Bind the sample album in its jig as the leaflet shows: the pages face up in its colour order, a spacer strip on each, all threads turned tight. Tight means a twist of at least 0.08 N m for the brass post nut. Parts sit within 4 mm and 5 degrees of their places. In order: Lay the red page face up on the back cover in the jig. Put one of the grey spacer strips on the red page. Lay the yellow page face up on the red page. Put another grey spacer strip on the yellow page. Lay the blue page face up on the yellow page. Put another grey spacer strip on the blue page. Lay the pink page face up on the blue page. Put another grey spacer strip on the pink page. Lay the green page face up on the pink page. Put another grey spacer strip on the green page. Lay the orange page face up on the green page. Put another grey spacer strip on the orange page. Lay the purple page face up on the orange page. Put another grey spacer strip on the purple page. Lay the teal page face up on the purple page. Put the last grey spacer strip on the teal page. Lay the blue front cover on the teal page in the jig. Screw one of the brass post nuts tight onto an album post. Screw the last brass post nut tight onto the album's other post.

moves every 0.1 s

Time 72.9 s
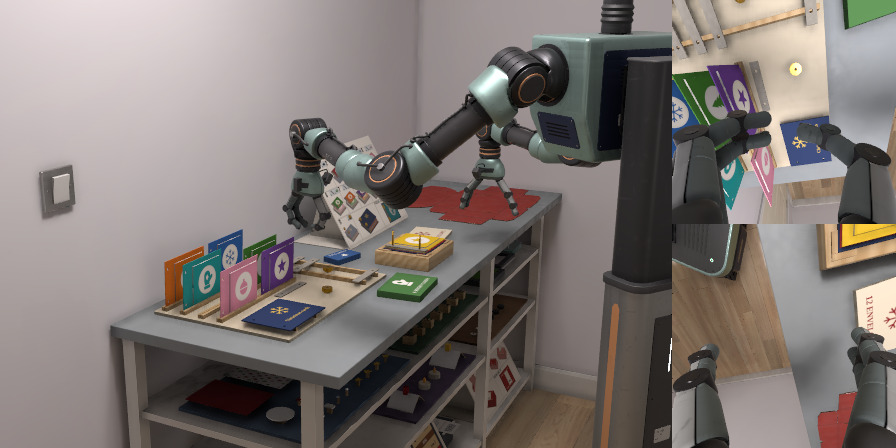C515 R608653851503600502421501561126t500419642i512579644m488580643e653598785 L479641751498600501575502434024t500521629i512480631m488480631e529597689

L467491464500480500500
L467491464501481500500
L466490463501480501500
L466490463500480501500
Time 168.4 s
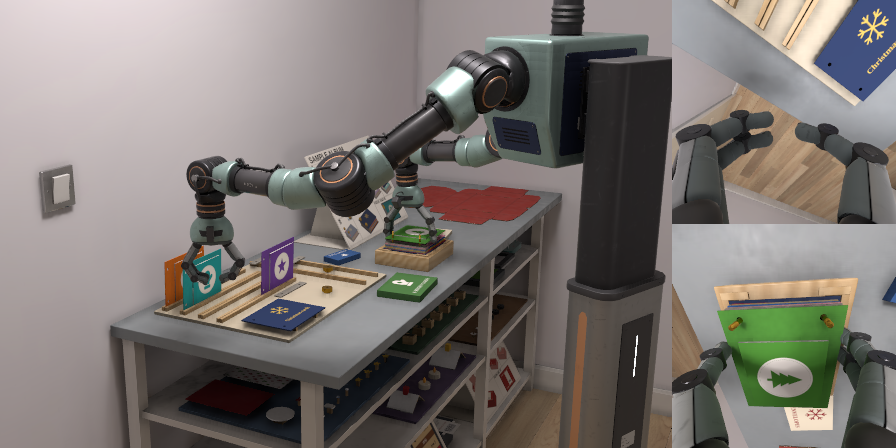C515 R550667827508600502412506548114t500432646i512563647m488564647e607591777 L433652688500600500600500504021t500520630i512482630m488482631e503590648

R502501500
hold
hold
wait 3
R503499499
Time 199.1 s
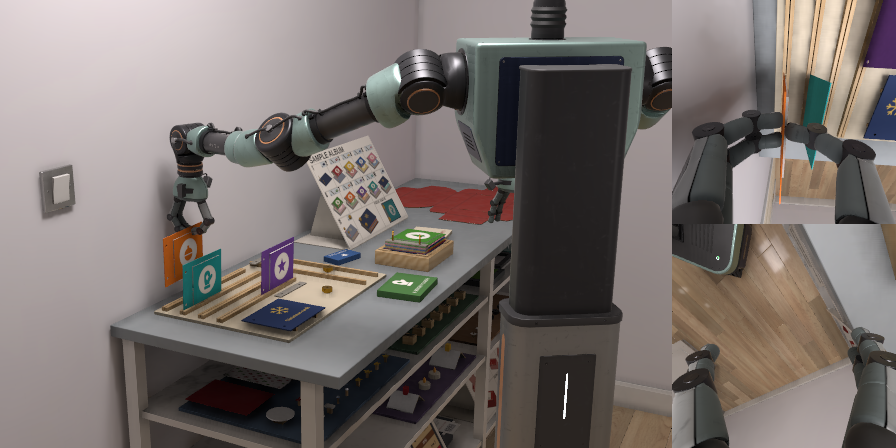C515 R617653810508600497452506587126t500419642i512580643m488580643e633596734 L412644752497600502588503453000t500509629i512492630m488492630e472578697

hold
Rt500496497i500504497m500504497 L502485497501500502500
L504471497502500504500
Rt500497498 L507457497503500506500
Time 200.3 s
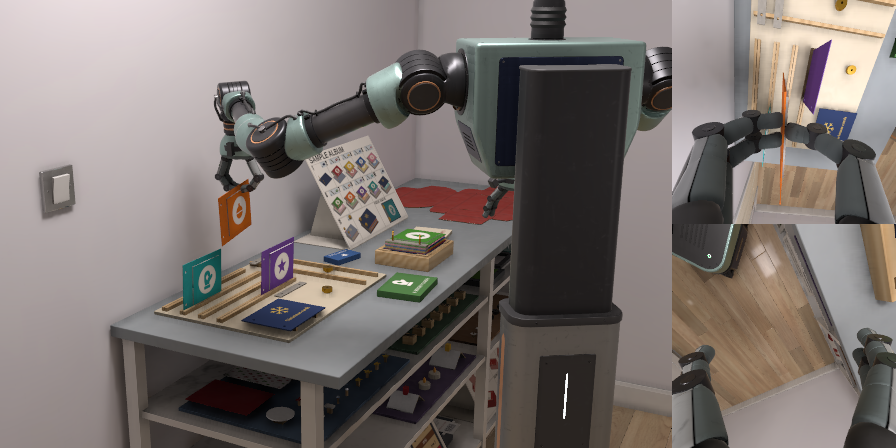C515 R615651809499600504440496580126t500415639i512584641m488584641e633601729 L444620763505600507592498462000t500509629i512492630m488492630e469580686

R494493495506485511500 L554495518500495490500
R494494496507485511500 L553498519501495491500
R495494496507485511500 L554500519501495491500
R495494496506486511500 L552502518500495491500
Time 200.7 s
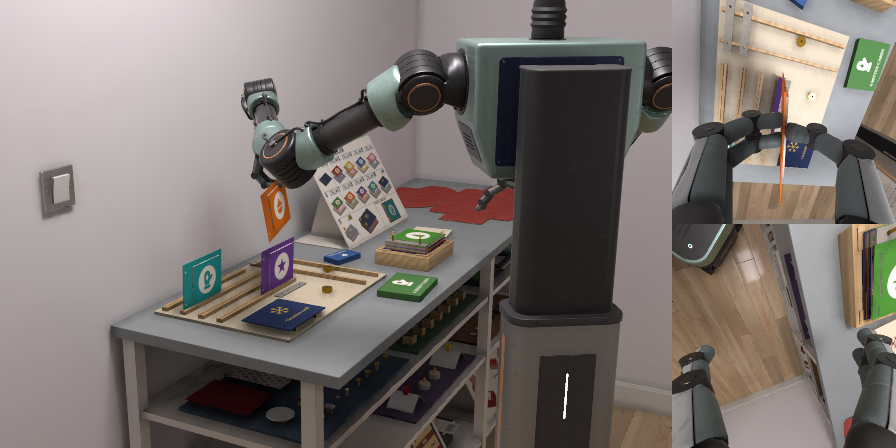C515 R612649808482598511427479564126t500415639i512584641m488584641e636607724 L466620771517598508594486469000t500509629i512492630m488492630e475587693

R494493496506485511500 L552504518500495490500
R494493496506485511500 L553505518500495490500
R495494496506485511500 L553506518501496490500
R494494495507485512500 L553506518501496490500
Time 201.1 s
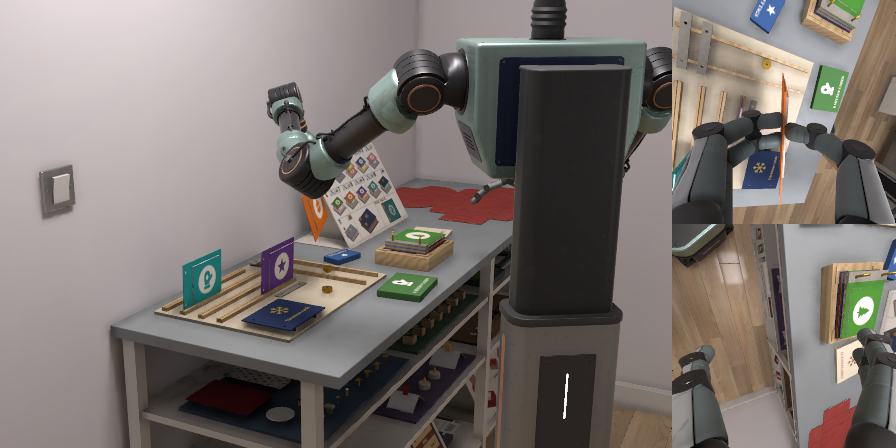C515 R609647807467593514420464548126t500415639i512584641m488584641e640610721 L485622778528595509593475475000t500509629i512492630m488492630e485595700

R495494496507485511500 L553506518500495491500
R494494496506485511500 L553506518500495491500
R494493497506485511500 L553506519501495491500
R494494496506485511500 L552506519501495491500
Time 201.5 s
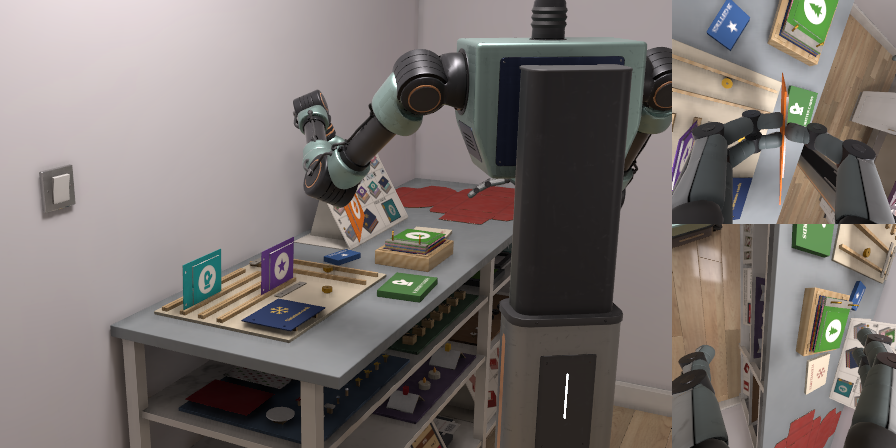C515 R606644806450585513419448526126t500415639i512584641m488584641e645611720 L507625786540591512591463480000t500509629i512492630m488492630e498602706

R494494496507485511500 L553506519500495490500
R494494496506486511500 L552506518500495491500
R494494497506486511500 L552506517501495491500
R494493497507485511500 L551506517501495491500
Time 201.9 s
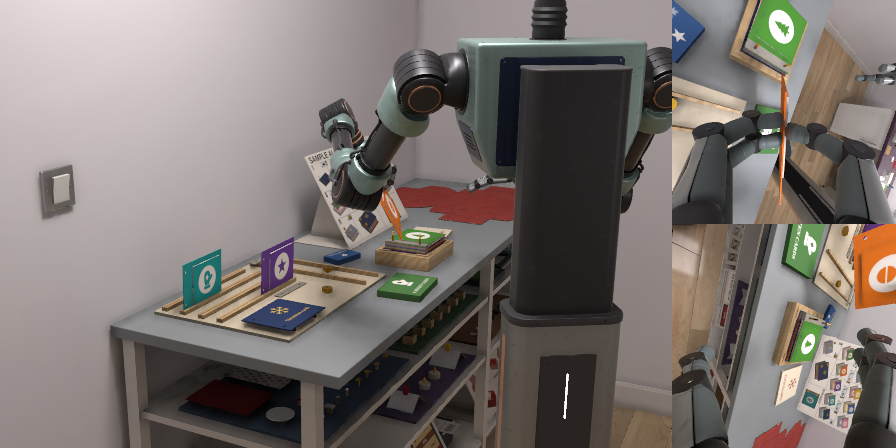C515 R602642804433574507426433501126t500415639i512584641m488584641e649611721 L532628795552584516585449487000t500509629i512492630m488492630e512606712

R494493496507485511500 L552507518500495491500
R494494496506486511500 L552506518501495491500
R494494497505487510500 L553506518501495491500
R496495498504490508500 L552506518501495491500
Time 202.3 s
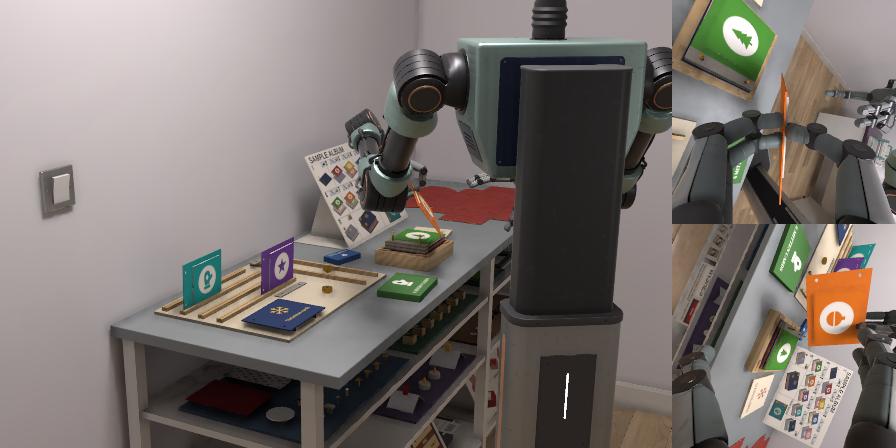C515 R599639803422563498439423480126t500415639i512584641m488584641e652609725 L554631803561576520579439493000t500509629i512492630m488492630e526608715

R497497498503493505500 L551506518500495491500
R498498498502496503500 L550506517501495491500
L547506516501496491500
L535504512501496493500
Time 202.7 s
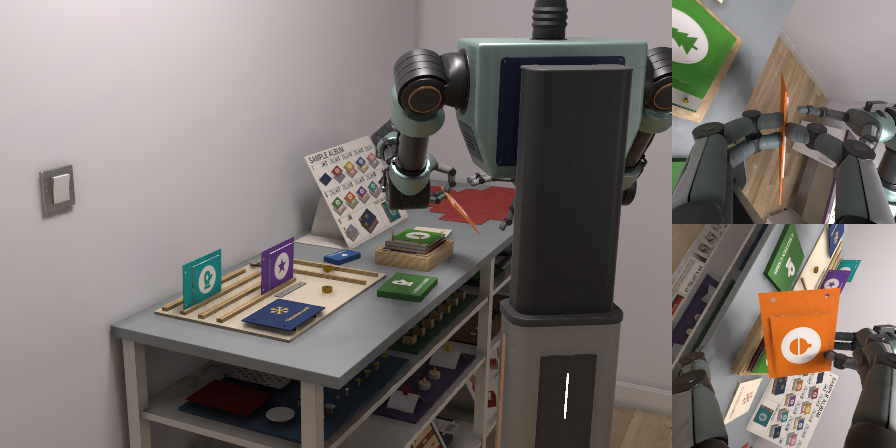C515 R598639803419559495445421474126t500415639i512584641m488584641e652608726 L572634810568569524572430497000t500509629i512492630m488492630e539607718

L526503508500497495500
L513501503
hold
hold
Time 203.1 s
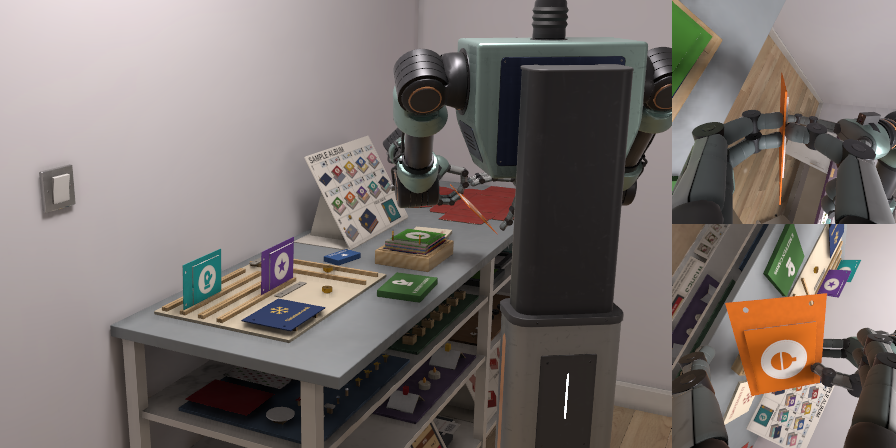C515 R598639803419559495445421474126t500415639i512584641m488584641e652608726 L582635813571565526567426500000t500509629i512492630m488492630e543607719

hold
hold
hold
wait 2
R499499499 L498499499
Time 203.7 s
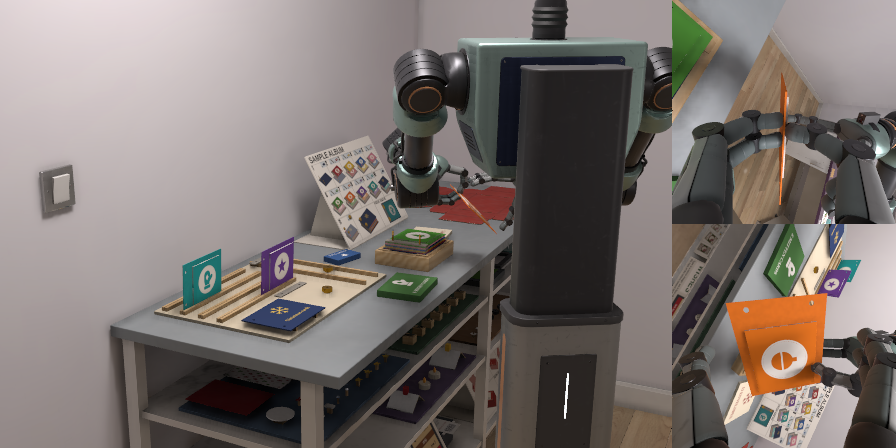C515 R598639803419559495444421474126t500415639i512584641m488584641e652608726 L582635813571565526567426500000t500509629i512492630m488492630e543607719

hold
hold
hold
R496502498501500497500t500503502i500496502m500497502
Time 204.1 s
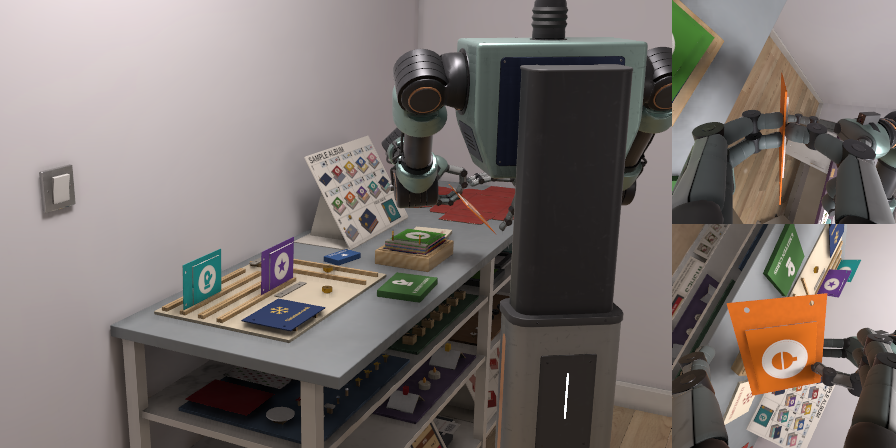C515 R598639803419559495444421474126t500415639i512584641m488584641e652608726 L581635813571565526567426500000t500509629i512492630m488492630e542607719

R491505497502500494500t500504503i500495503m500496503
R487508496502500492500t500504503
R486509495503500491500t500504503i500496503m500495503
R488508495503500491500t500504502i500496502m500494503
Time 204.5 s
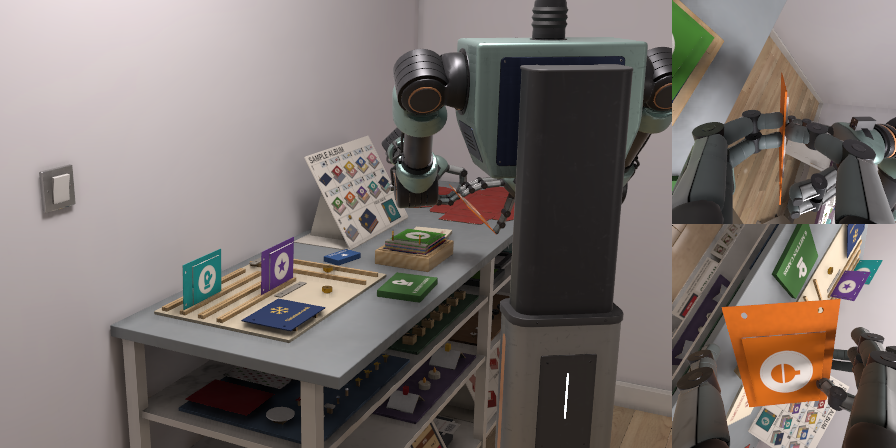C515 R594642802426567497437428472126t500420643i512579644m488580644e647609724 L581635813571565526567426500000t500509629i512492630m488492630e542607719

R492505496502500493500t500504502i500495503m500494503
R496502498t500504502i500495502m500495502
Rm500496501
Rt500503501i500496501m500494501
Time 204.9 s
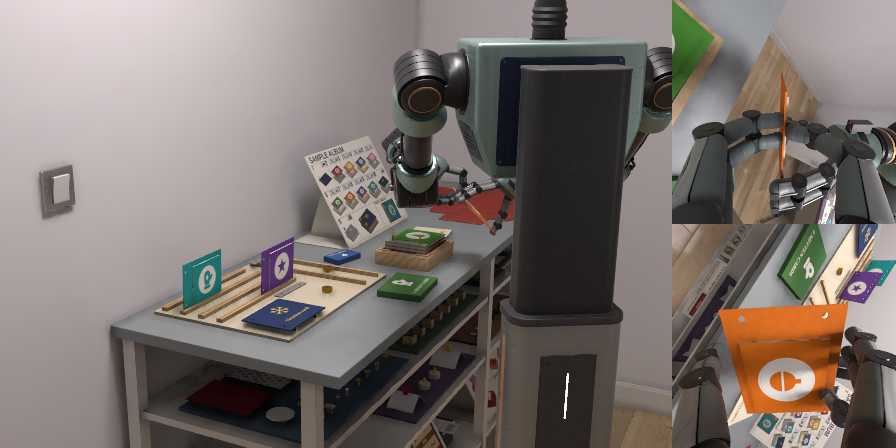C515 R591644801430571498432432471126t500424645i512574646m488572646e643609724 L581635813571565526567426500000t500509629i512492630m488492630e542607719

Rt500504500i500494500m500494500
Rt500504500m500495500
Rt500505500i500495500m500496500
Rt500505500i500495500m500495500
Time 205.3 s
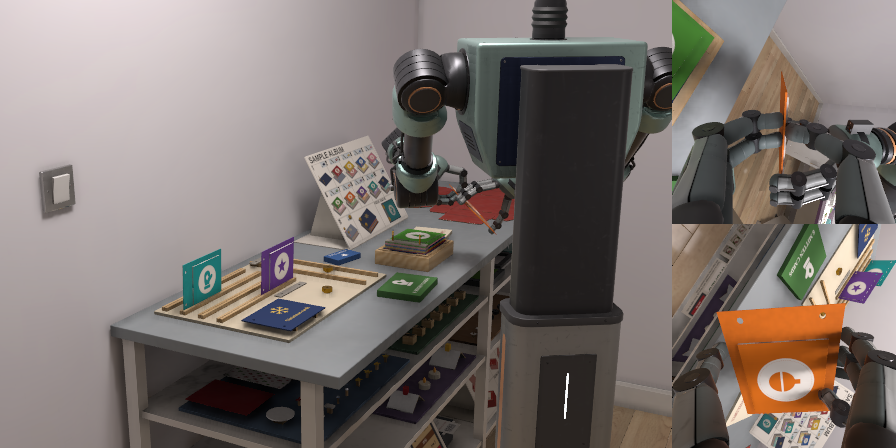C515 R591644801430571498432432471119t500430646i512567647m488566647e643609724 L581635813571565526567426500000t500509629i512492630m488492630e542607719

Rt500504500i500495500m500495500
Rt500499500i500495500m500501500
Rt500504502i500498501m500497501
Rt500509503i500495502m500493502
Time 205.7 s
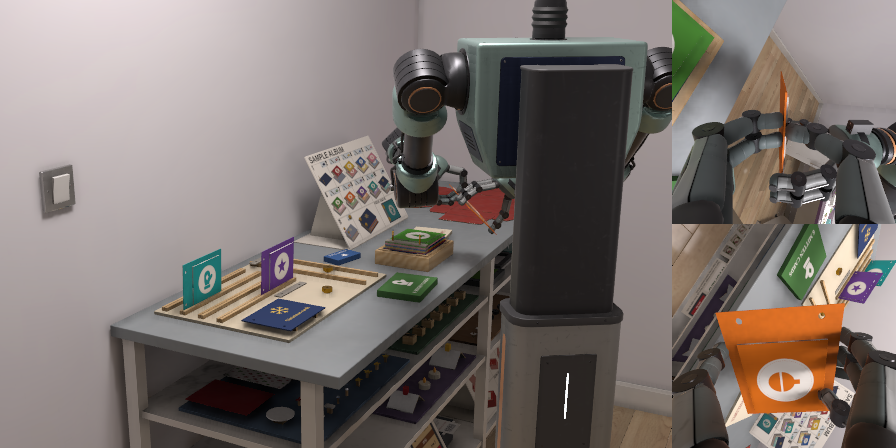C515 R591644801430571498432432471118t500430645i512564646m488565647e643609724 L581635813571565526567426500000t500509629i512492630m488492630e542607719

Rt500514503i500492502m500490502
Rt500512503i500491502
Rt500512502i500490502m500490502
Lt500496498i500503499
L500498499t500499499i500501500m500501499
R501500499500501500500 L499498499t500501500i500499500m500499500
R508506502499503499500 L499497498t500502500i500498500m500498500
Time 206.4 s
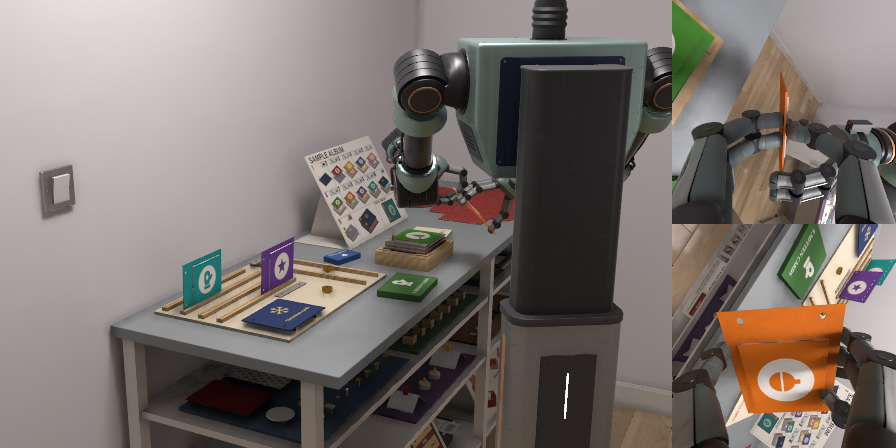C515 R592645802430571498432432471115t500433646i512564647m488564647e643609723 L581635813571565526567426500002t500510629i512491630m488492630e542607719

R516512505498505497500 L498497498t500503500i500496500m500497500
R518510506496510495500 L494493496t500505500i500495500m500495500
R516505505494514492500 L487489494t500508500i500492500m500491500
R513502504494516491500 L474486489500500502500
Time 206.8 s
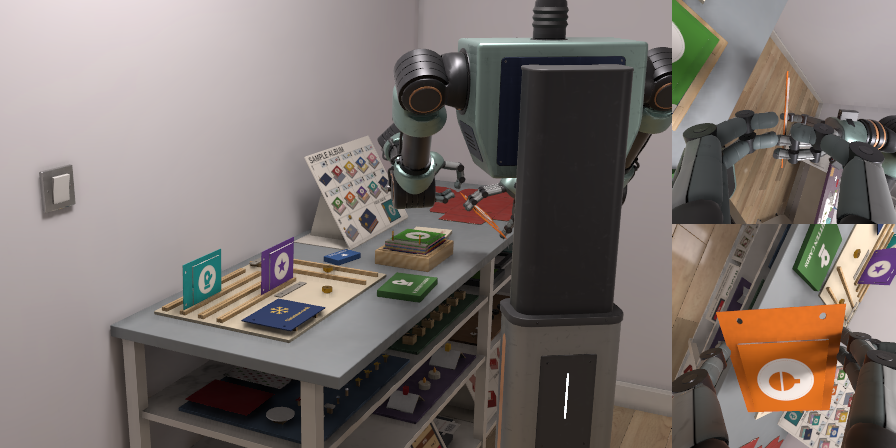C515 R599649804436577503423437487115t500432646i512564647m488564647e646610723 L577632812571565526568426500015t500517629i512485630m488485630e541607718

R511501503494516491500 L461488485500501503500
R512502503494517491500 L453496483500502504500
R512501504494517491500 L450504482499503505500i500499500
R513502505494516491500 L448507482499503506500
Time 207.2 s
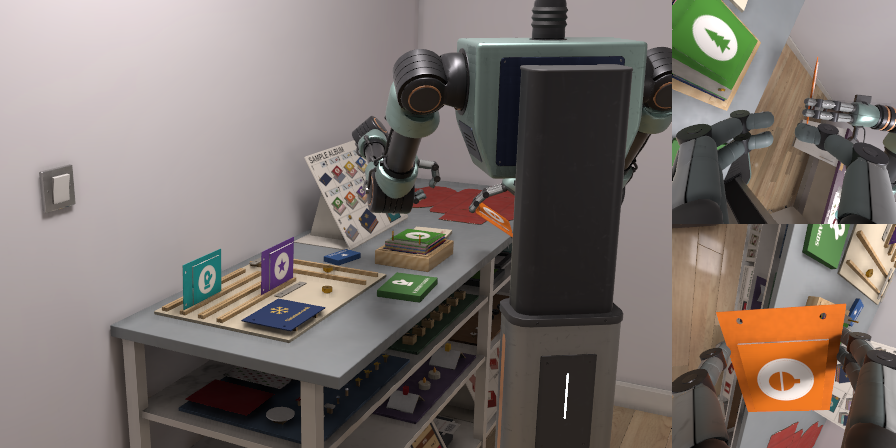C515 R604650806448585510416448512115t500432646i512564647m488564647e645610722 L557631805567570524572431498020t500520629i512482630m488482630e529609715

R513502505494516491500 L448507482499503506500
R513502505493517491500 L447508481499503506500
R512501505494517492500 L448507481499503506500
R513502505494516492500 L449507479499503507500
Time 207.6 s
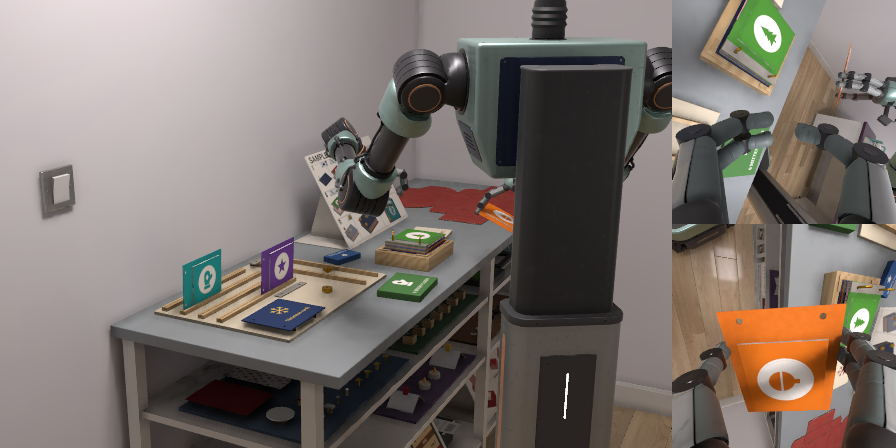C515 R610651809462592513416460537115t500432646i512564647m488564647e643609723 L535635798562576520578438496020t500520629i512482630m488482630e514608710

R514502504494516491500 L450507477498504507500
R514502504494516491500 L452506476498504507500
R513502505493517491500 L451505474499503508500
R513502505493517491500 L453505472499503508500
